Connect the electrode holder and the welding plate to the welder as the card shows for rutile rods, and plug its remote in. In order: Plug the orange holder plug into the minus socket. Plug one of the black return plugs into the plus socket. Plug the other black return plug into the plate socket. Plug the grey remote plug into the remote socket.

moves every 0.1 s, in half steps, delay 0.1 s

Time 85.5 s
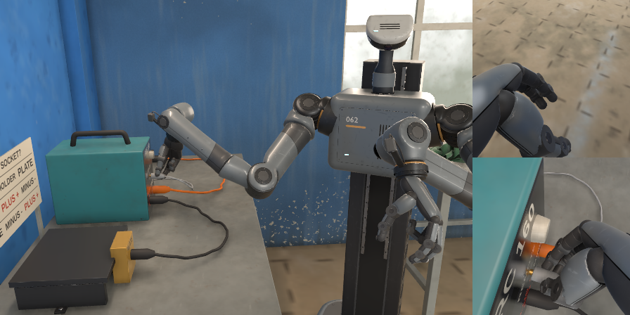C519 R432629596459580456508551585011t515534622i525560625m506562624r486543556e517622553 L576610437444581480432469566054t517489624i527418625m506418625r487460567e660613479

R467500490501504498500
R470502492500502500500
R477502489 L494502499e510488494
hold
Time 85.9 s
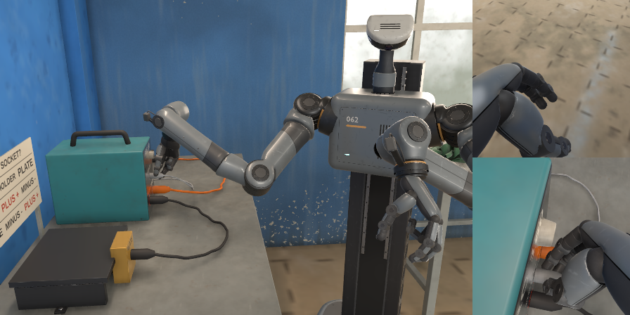C519 R431629596459581458513551585010t512536621i525561625m506565624r486543556e514620554 L577610438444581481432469567054t517489624i527418625m506418625r487460567e660612478

L495502497
hold
R484502491
R492502493501498503500e503490488
R499500497499500502500e504484481
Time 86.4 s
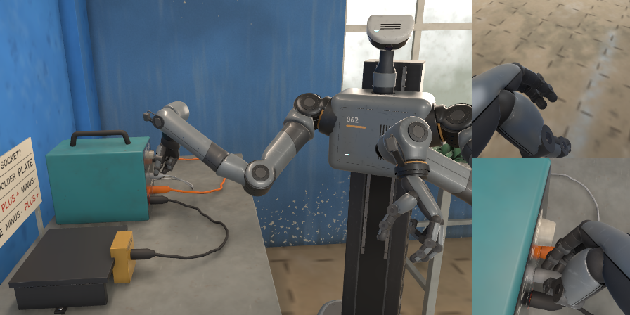C519 R431629596459581458513551585011t512536621i525561625m506565624r486543556e515620553 L577610438444581480432469567054t517489624i527418625m506418625r487460567e661612478

R504498498499500502500e504486486
R504498500e502494492 L498500499e490512506
L500500500
R504498498500500500500
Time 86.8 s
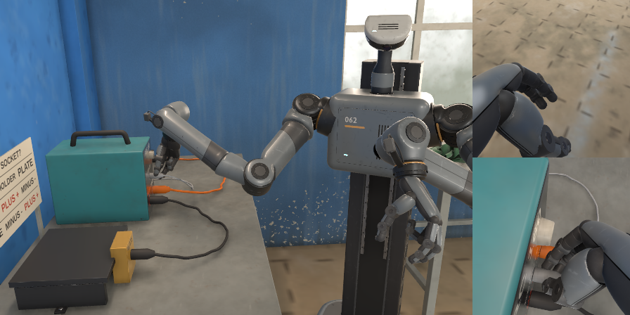C519 R431629596459581458513551585011t513535622i525561625m506564624r486543556e515618551 L576610437444581480432469566054t517489624i527418625m506418625r487460567e660613478

hold
Rt508536481i498478490m500479490
R502498501t502514495i499492497m500492497 L500500500e507488495
R499498497t500499500i500501500m500501500 Le500500500
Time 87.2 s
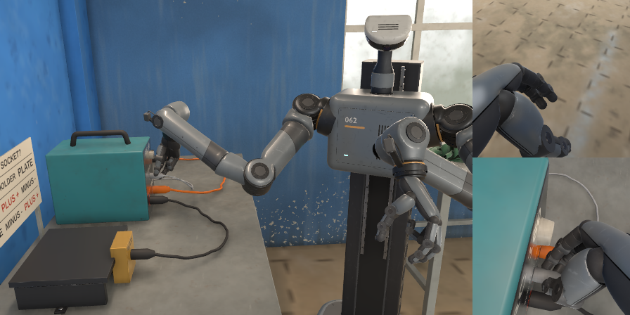C519 R431629596459581458513551585011t513535622i525561625m506564624r486543556e515618551 L576610437444581480432469566054t517489624i527418625m506418625r487460567e660613479

Rt500499500i500501500 L503500499
Rt500498500i500501500m500501500
Rt500498500i500501500m500501500
Rt501494500i501506500m500505500r500499502
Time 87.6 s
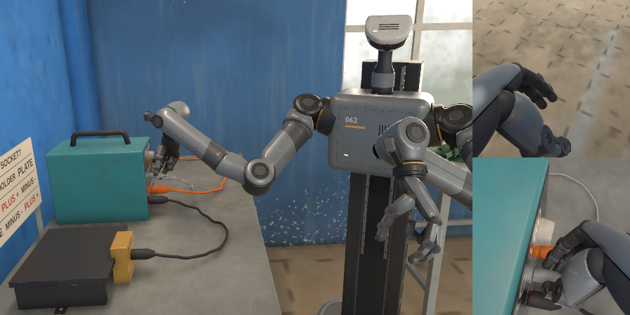C519 R431629596459581458513551585016t513532622i525564625m506567625r486543556e515618551 L576610437444581480432469566054t517489624i527418625m506418625r487460567e660613479

Rt502488501i501512499m500511499r500499505
Rt503486501i501514499m500515499r500499505
Ri501509499m500509500r500499505
Rt502494501m500501500r500499505
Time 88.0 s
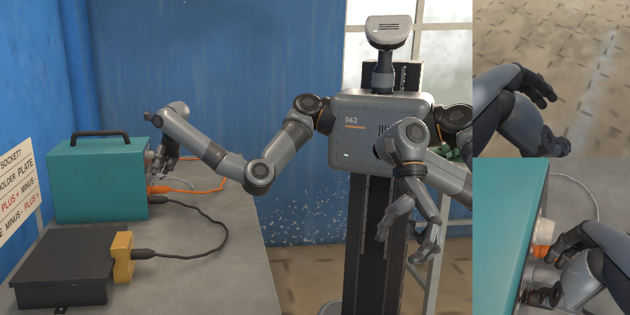C519 R431629596459581458513551585043t516519623i526577625m506581624r487542561e515618551 L576610437444581480432469566054t517489624i527418625m506418625r487460567e660613479

R501498503m500496500r500499505
R502494504501500503500
R507490504501500505500i500499500
R512488507502500513500
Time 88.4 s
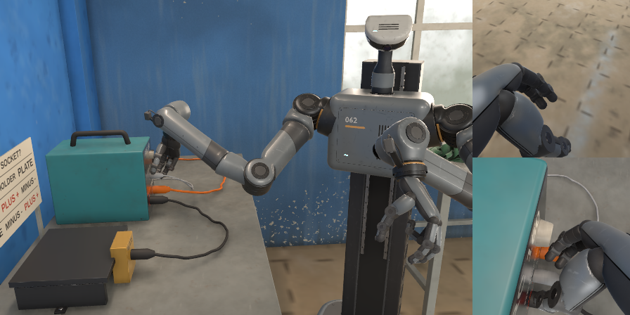C519 R432628596458580458512550586044t517517624i526578624m506577624r487541566e516618551 L576610437444581480432469566054t517489624i527418625m506418625r487460567e660613479

R516490509502498520500
R518494513504496525500
R522496518505492531500
R521496528506488529500
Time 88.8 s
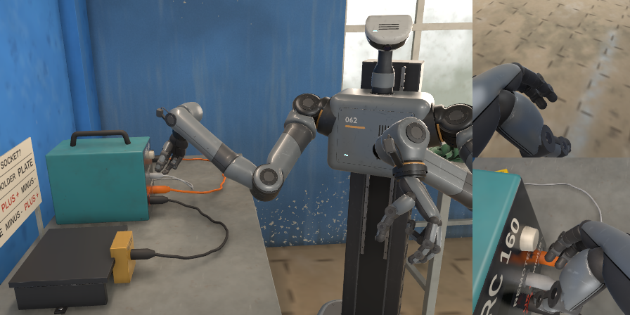C519 R435626599446574459502550587044t517517624i526577624m506577624r487541566e521622549 L576610437444581480432469566054t517489624i527418625m506418625r487460567e660613479

R520494537507484527500
R518482545507478520500
R516466549510474511500
R513446538512474500500
